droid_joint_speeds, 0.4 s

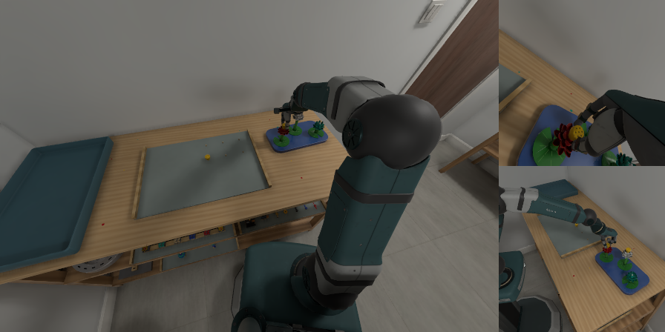R joints -7 18 100 25 0, 640 82 124, 0 0 -100, 99 11 0, 6, tips 7 32 125, 21 62 126, 7 44 71. Torso joints 492. Camera 14 181 615, 60 6 -80, 10 -99 0

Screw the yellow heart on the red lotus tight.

[0.00, 0.00, 0.00, 0.00, 0.00, 0.92, -0.005, -0.043, 0.011, -0.010, 0.043, 0.012, 0.000, 0.000, 0.000, 0.000]
